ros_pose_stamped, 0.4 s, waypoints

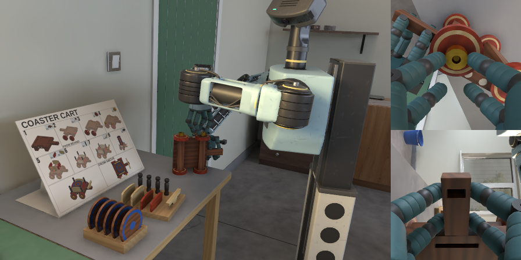R 305 -190 76, -40 91 0, 0 0 100, 19, tips 18 -17 130, 19 18 130, -19 18 130, -19 -17 130. L 365 -156 171, 0 0 -100, 57 82 0, 20, tips 18 18 132, 19 -18 131, -19 -17 131, -19 17 131. Base. Camera 157 1051 533, 17 -94 -28, -98 -20 5
right_pose: {position: {x: 0.3052, y: -0.1898, z: 0.0755}, orientation: {x: 0.145, y: -0.692, z: -0.692, w: 0.146}}
right_gripper: {position: 0.0190}
right_thumb: {thumb_x: 0.0182, thumb_y: -0.0172, thumb_z: 0.1304}
right_index: {index_x: 0.0186, index_y: 0.0180, index_z: 0.1303}
right_middle: {middle_x: -0.0186, middle_y: 0.0181, middle_z: 0.1304}
right_ring: {ring_x: -0.0186, ring_y: -0.0170, ring_z: 0.1302}
left_pose: {position: {x: 0.3652, y: -0.1564, z: 0.1709}, orientation: {x: -0.301, y: -0.954, z: 0.001, w: 0.001}}
left_gripper: {position: 0.0196}
left_thumb: {thumb_x: 0.0183, thumb_y: 0.0181, thumb_z: 0.1315}
left_index: {index_x: 0.0186, index_y: -0.0177, index_z: 0.1311}
left_middle: {middle_x: -0.0186, middle_y: -0.0172, middle_z: 0.1307}
left_ring: {ring_x: -0.0186, ring_y: 0.0166, ring_z: 0.1308}
base: {forward: 0.0000, left: 0.0000, turn_left: 0.000}

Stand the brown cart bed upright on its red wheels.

right_pose: {position: {x: 0.3055, y: -0.1894, z: 0.0759}, orientation: {x: 0.146, y: -0.692, z: -0.692, w: 0.146}}
right_gripper: {position: 0.0042}
right_thumb: {thumb_x: 0.0181, thumb_y: 0.0078, thumb_z: 0.1184}
right_index: {index_x: 0.0196, index_y: -0.0220, index_z: 0.1033}
right_middle: {middle_x: -0.0176, middle_y: -0.0210, middle_z: 0.1053}
right_ring: {ring_x: -0.0176, ring_y: 0.0229, ring_z: 0.1012}
left_pose: {position: {x: 0.3574, y: -0.1625, z: 0.1698}, orientation: {x: -0.536, y: -0.844, z: 0.000, w: 0.003}}
left_gripper: {position: 0.0019}
left_thumb: {thumb_x: 0.0183, thumb_y: 0.0028, thumb_z: 0.1253}
left_index: {index_x: 0.0186, index_y: 0.0039, index_z: 0.1220}
left_middle: {middle_x: -0.0186, middle_y: 0.0034, middle_z: 0.1219}
left_ring: {ring_x: -0.0186, ring_y: -0.0041, ring_z: 0.1218}
base: {forward: -0.0001, left: 0.0000, turn_left: 0.000}
